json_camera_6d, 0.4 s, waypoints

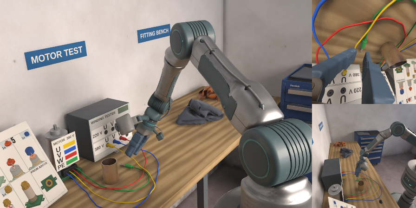R -107 200 1302, -50 83 24, -45 -1 -89, 21. Camera 1498, -6 -94 -33
{"arm": {"position": [-0.107, 0.200, 1.302], "rotation": [0.742, 0.552, -0.380, -0.451, -0.009, -0.892], "gripper": 0.021}}

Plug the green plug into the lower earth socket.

{"arm": {"position": [-0.137, 0.216, 1.306], "rotation": [0.741, 0.552, -0.383, -0.460, 0.001, -0.888], "gripper": 0.021}}
